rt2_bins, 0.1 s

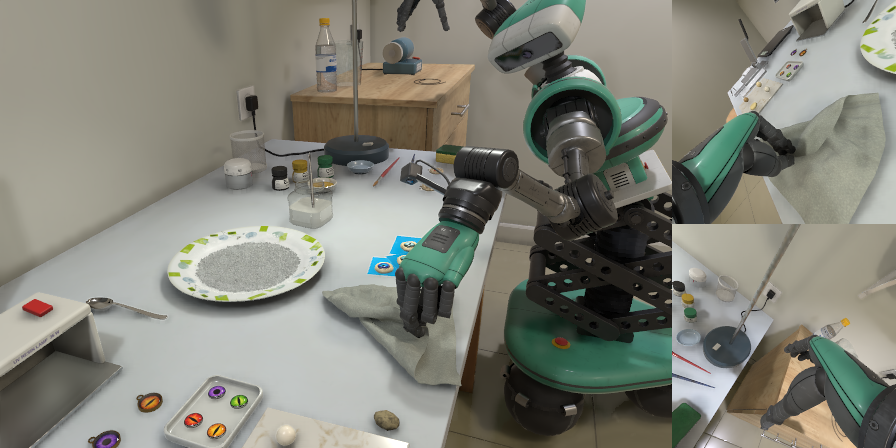R 521 28 323, 0 0 -100, 100 0 0, 96, tips 15 -12 123, 21 106 124, 4 106 125, -13 107 122, -28 104 102. L 326 875 18, 3 10 -99, -35 -93 -10, 0, tips 15 -38 125, 25 -50 126, 7 -50 127, -10 -40 65, -21 -39 58. Camera 210 1420 414, 35 -84 -42, -93 -37 -3

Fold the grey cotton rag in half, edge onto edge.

0 128 128 128 128 128 128 0 128 128 128 128 128 128 128 128 128 128 128 128 128 128 128 128 128 129 128 128 128 255 128 128 128 128 128 128 128 128 128 128 128 127 128 128 128
